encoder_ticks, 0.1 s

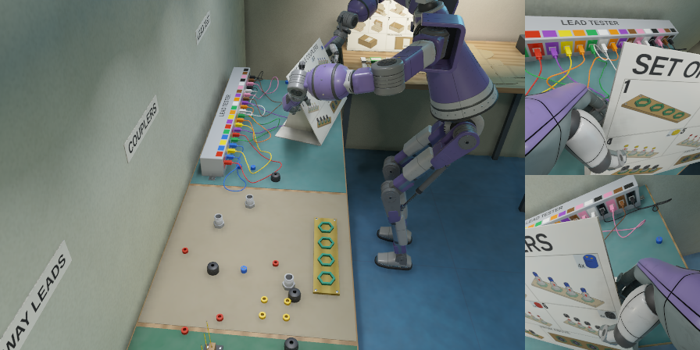R joints 124 63 -116 124 82 -34 94, 432 -91 150, -26 75 -61, 86 -11 -50, 30, tips 15 25 124, 24 69 125, 6 69 125, -10 40 66. L joints 115 70 -104 85 129 -60 18, 481 284 150, -44 -66 -61, -86 11 50, 30, tips 15 -24 124, 24 -69 125, 7 -69 125, -10 -40 66. Torso joints 430. Base. Camera 236 1780 966, 21 -77 -60, -97 -26 -1
3462,2767,723,3455,2979,1657,3121,30,15,25,124,24,69,125,6,69,125,-10,40,66,3357,2846,866,3011,3519,1362,2251,30,15,-24,124,24,-69,125,7,-69,125,-10,-40,66,430,0,0,2048

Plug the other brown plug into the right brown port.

3463,2767,723,3454,2979,1656,3120,21,15,30,124,24,65,125,6,64,125,-10,40,66,3357,2846,866,3011,3519,1361,2251,21,15,-29,124,24,-65,125,7,-64,125,-10,-40,66,430,0,0,2048
